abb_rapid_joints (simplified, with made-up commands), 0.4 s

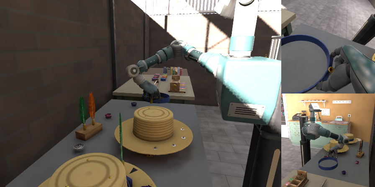R joints 112 43 -128 91 -63 105 47, 451 -285 94, 3 -33 -94, -100 1 -4, 51, tips 18 3 125, 15 94 126, 6 45 63, -10 42 56, -22 41 51. Torso joints 610. Base. Camera 197 730 433, 29 -91 -28, -95 -31 0
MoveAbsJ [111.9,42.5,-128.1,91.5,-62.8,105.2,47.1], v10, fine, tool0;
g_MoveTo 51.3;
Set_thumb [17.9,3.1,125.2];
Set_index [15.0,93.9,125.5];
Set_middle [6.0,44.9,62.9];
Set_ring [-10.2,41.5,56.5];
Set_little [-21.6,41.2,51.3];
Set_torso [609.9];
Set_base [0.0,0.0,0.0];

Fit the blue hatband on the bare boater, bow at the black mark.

MoveAbsJ [115.9,45.0,-127.8,98.9,-71.2,105.9,34.7], v80, fine, tool0;
g_MoveTo 36.2;
Set_thumb [20.6,48.6,117.0];
Set_index [19.2,42.3,116.8];
Set_middle [6.0,45.0,62.9];
Set_ring [-10.1,43.5,55.5];
Set_little [-21.5,42.1,50.4];
